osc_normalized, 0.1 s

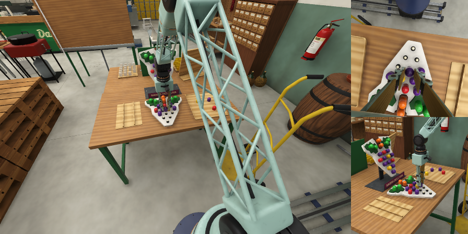R 855 81 918, 0 -1 -100, 0 100 -1, 33. Camera 59 191 1591, 69 -17 -70, -23 -97 0

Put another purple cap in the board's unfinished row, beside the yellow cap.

[0.001, -0.001, -0.009, 0.000, 0.000, 0.000, 1.00]
